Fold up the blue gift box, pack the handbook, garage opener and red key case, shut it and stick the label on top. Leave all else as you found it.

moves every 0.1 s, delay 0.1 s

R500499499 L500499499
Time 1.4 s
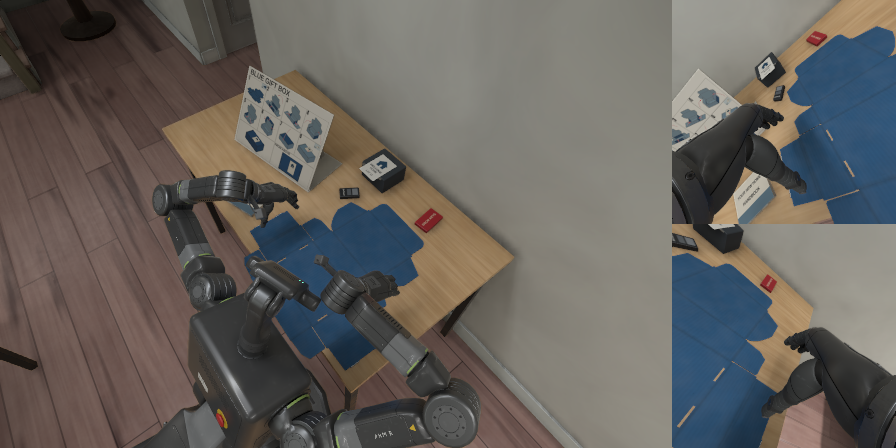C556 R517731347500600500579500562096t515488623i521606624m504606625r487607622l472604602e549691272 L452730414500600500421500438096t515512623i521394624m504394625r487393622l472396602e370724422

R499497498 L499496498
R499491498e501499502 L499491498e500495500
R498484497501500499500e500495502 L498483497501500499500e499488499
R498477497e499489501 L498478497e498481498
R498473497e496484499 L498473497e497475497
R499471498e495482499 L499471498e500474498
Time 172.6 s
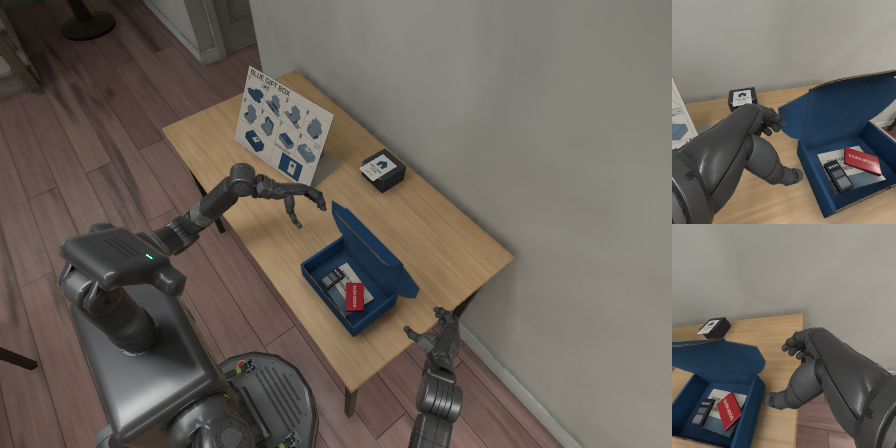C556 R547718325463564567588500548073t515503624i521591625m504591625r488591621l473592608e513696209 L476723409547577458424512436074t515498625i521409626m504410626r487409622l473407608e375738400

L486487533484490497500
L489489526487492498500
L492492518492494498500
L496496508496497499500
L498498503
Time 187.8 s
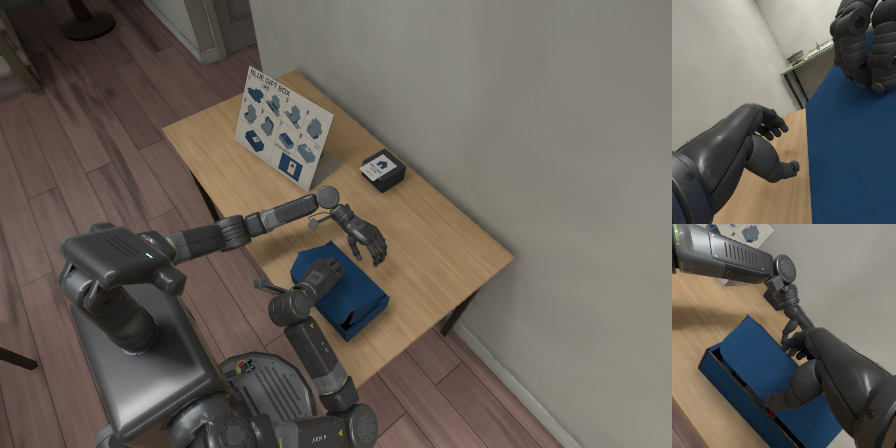C556 R486735360513596524546473584076t516500624i521591626m504590625r487591622l473593608e503736270 L519750382525588460425543550050t515486624i521421625m504421625r488420622l472418610e418732395

R508506507t500506501 L492502487
R508505507t499506501 L493500493
R507506506501500499500t499507501
R504507503503500498500 Lt505501500
R499509499505500497500t499507500
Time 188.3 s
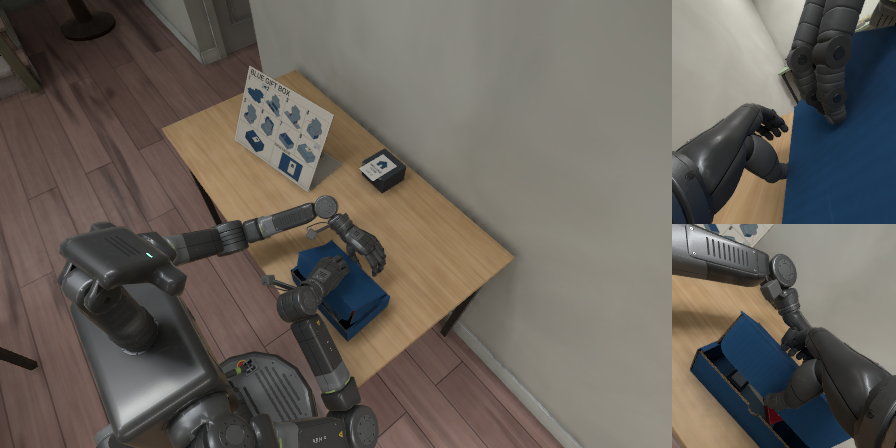C556 R489738364513596524546472584074t516501624i522591626m504590625r487591622l473593608e503737269 L517752378525588461425543550049t511485624i521421625m504421625r488420622l472418610e416734394

R496510496506500497500i499500500 Lt507501500
R496511495506500497500t499506500 Lt507502501
R496510495504500497500e497505485 Lt508501501
R497508496503500498500i500498500 Lt508501501
Lt508501501
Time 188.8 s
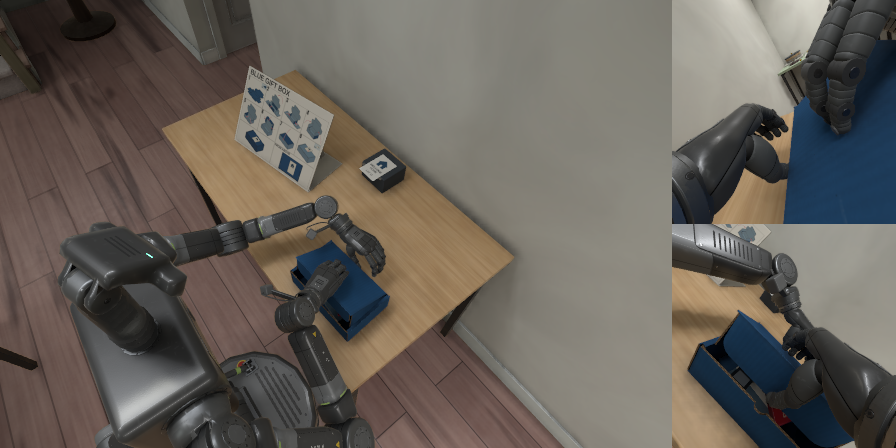C556 R488742362517593532545464582073t515504624i521593625m504591625r487591622l473593608e501740263 L517752378525589461425543550050t513486624i521421625m504421625r488420622l472418610e416734394

Rt500504500i500497500
Ri500496500
hold
Ri500496501 Lt507500500
R500501499498500501500t500502501i500498501m500502500r500502500l500502499 Lt507502500i500498500m500498500r500499500l500498500
R499501497495500502500t500501501
R497500495491500505500m500502500r500502500 Lm500499500
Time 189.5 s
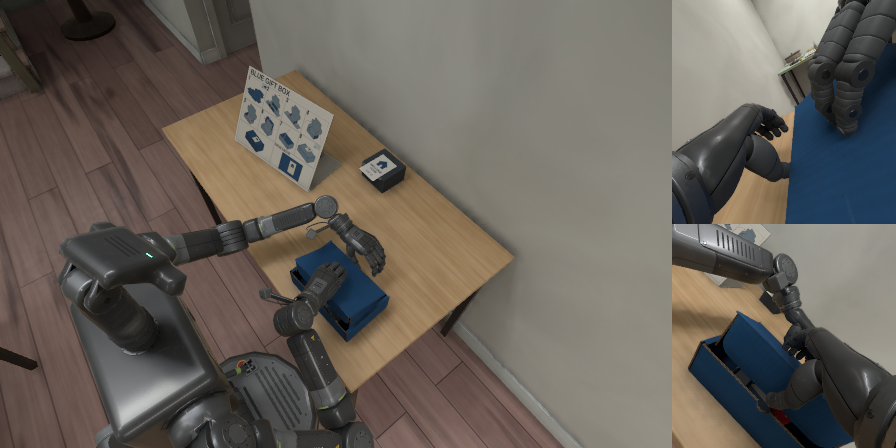C556 R488743362518593533544463581074t515503624i521593625m504591625r487591622l473593608e501740262 L517752378525589461425543550051t515486625i521420625m504420625r488420622l472418610e416734394

R496500492486500508500 Lt506502499r500499500
R495502490482500510500
R495504491480500510500t499505501i500495501m500498500r500496500l499498501
R495505493481500510500t500506500i499493501m500495500r500495500 Lt501502500
R497506498484500509500t500506500m500495500r500501500l499503499
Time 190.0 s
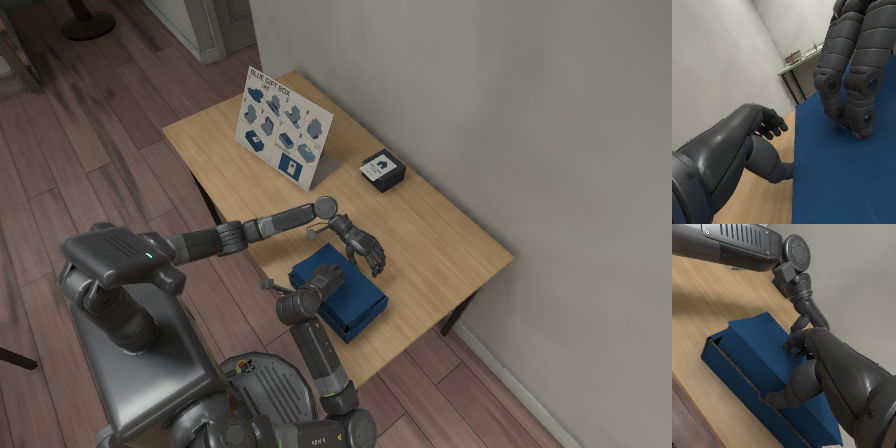C556 R485743358505600509548490587076t515504625i521594625m504595625r487591622l473591609e503736272 L517752378525588461425543550054t520488624i522419625m504419625r488419622l472416609e415734394

R503502505490500505500t500506500 Lt498501500
R509498513498500501500t500507500i500493500m500495500r500497500l500497501 Lt496499500
R513494517505500497500t500503500i500496500r500493500l500494502 Lt495499500
R513495517508500496500t500493499i500505499m500502500r500502500l500501500
R511498513509500495500t499495499l500505498 L502494507500499500500t500499500
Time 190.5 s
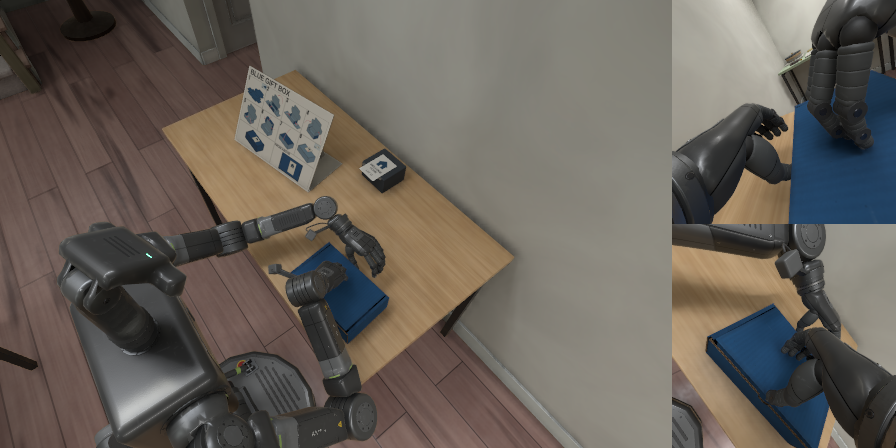C556 R488744362501600502548498588070t516503625i521586626m504589625r487587622l472589609e503735276 L517752378525588461425543550054t513488624i522419625m504419625r488419622l472416609e415734394

R506504507509500495500 L504486520500498499500t503499501
R503507502509500495500t498504500 L500476533501494497500t504499501
R501507500507500496500t497505500 L488471540502487495500
R502497498t497505500 L479470541503482494500
R505482494502498498500t497505500e510491497 L476473539503481494500t500501500
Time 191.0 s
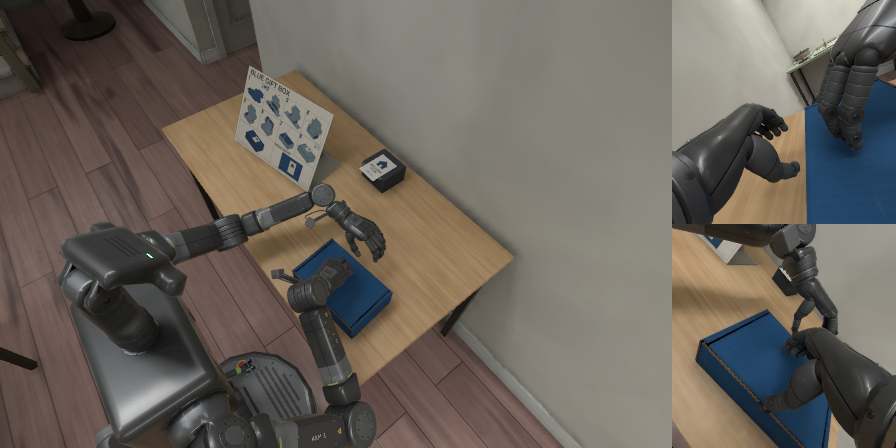C556 R491746365507599514547484587079t516498624i521593625m504592625r487593622l472595607e502737271 L516743391533588466422546542053t516487625i522419625m504419625r488419622l472416609e409732400

R512474489498494499500 L481479538503481495500
R518480483494488501500t501501500 L489487539503480497500
R521488481492484502500t501499500 L495493540503478499500
R522493481491482502500 L498497539502478500500
R522494482491481502500 L499498539502479500500
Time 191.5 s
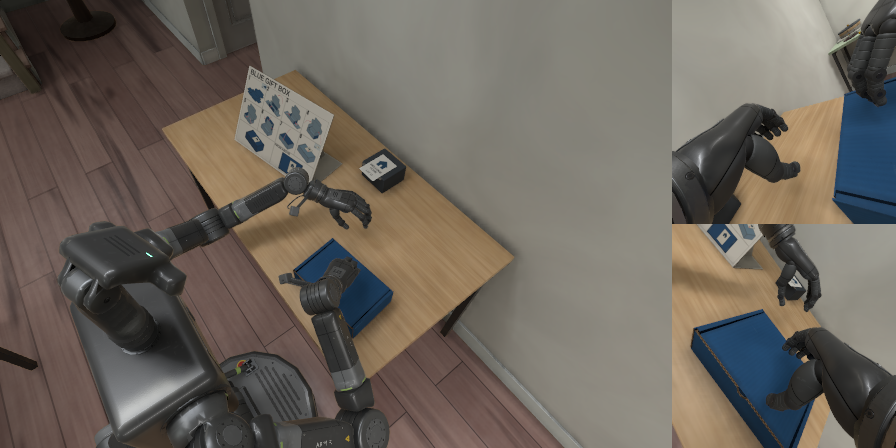C556 R498738359505600508532491594076t514502624i521593625m504592625r487593622l472595607e511728265 L509736412547587484414549516053t516487625i522419625m504419625r488419622l472416609e397733404

R522494482490481502500 L499499539503479500500
R521495483491481502500 L500500538503479500500
R521496484491481502500 L500500538503479500500
R522496484491481502500 L500499538503479500500
R522496484490481502500 L500498539503479501500
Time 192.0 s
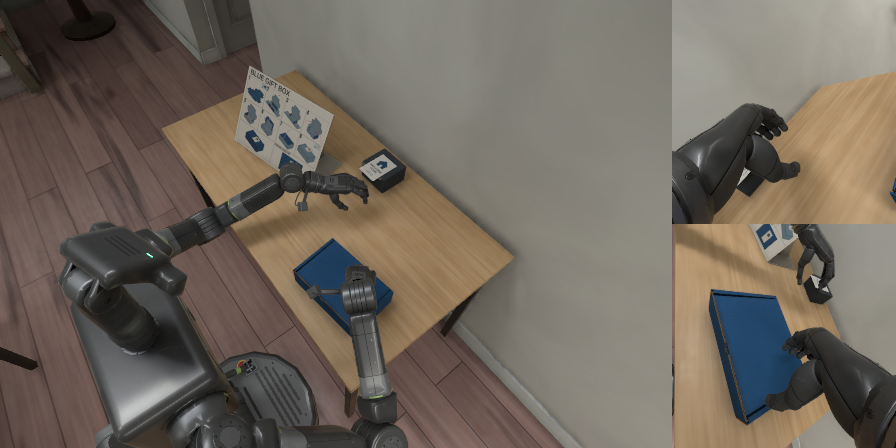C556 R509736350502600493500507600076t514501624i521593625m504592625r487593622l472595607e518719260 L509736432549587505414549487053t516487625i522419625m504419625r488419622l472416609e397733404

R517497487492486501500 L500498538502479501500
L500499538502479500500
R501498498499498500500 L500500539503478500500
R499499499 L501499539503479500500
L501498534503481500500
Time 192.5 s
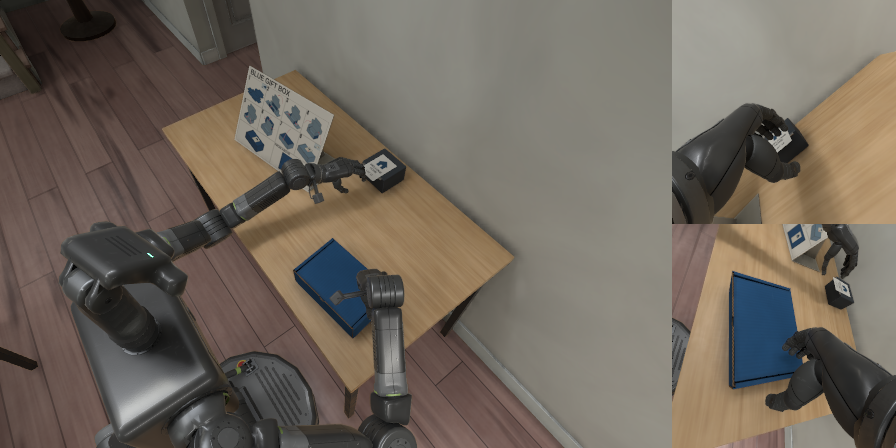C556 R515735346502599484484516597076t514501624i521593625m504592625r487593622l472595607e520716261 L509736450544587522422549461053t516487625i521419625m504419625r488419622l472416609e402733402

L500499525502486500500
L500499514502491501500
hold
hold
hold
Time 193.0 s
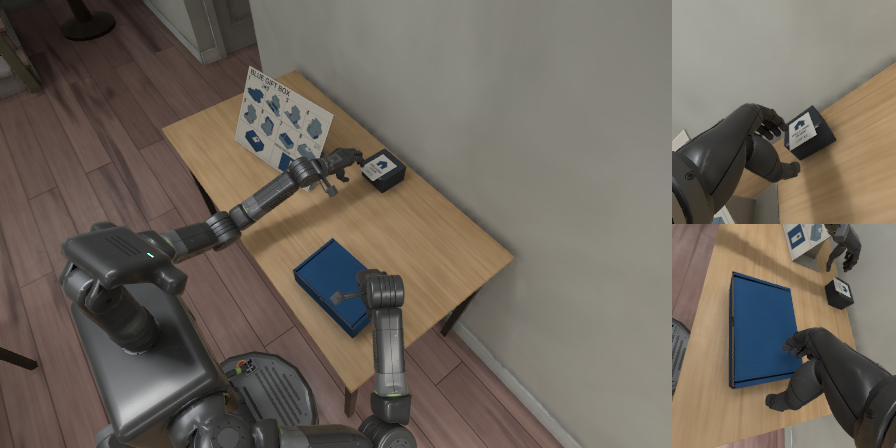C556 R515735346502599485484516597076t514501624i521593625m504592625r487593622l472595607e520716260 L509736462537587533432550447053t516487625i521419625m504419625r488419622l472416609e409732400

L500502500502500497500t499495500i500505500m500505500r500505500l500504500
L501505501504500494500
L502511502507501490500i500505500m500505500r500505500l500504500
L504514502510501486500t500496499i500504500m500505500r500505500l500504500
L504518503512501484500t500496499i500504500m500505500r500505500l500504500
